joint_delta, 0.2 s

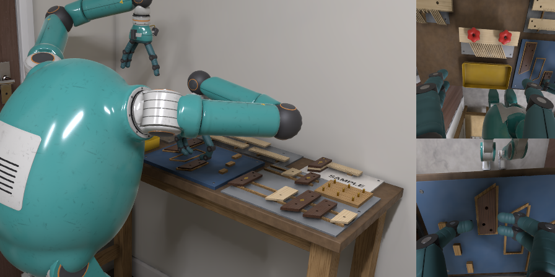R joints 88 61 -55 136 91 -98 4, 341 -133 30, -1 1 -100, 1 100 1, 37, tips 0 -28 130, 12 27 131, -12 27 131. L joints 123 74 -65 106 -65 106 -25, 439 198 237, 0 0 -100, 0 -100 0, 126, tips 0 75 145, 12 -74 147, -12 -74 147. Torso joints 415. Base. Camera -848 -1064 640, 75 56 -34, 61 -79 5

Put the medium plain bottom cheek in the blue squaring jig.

R487582544516548504446500t500500500i500500500m500500500 L500499500500500500501500 B500500500
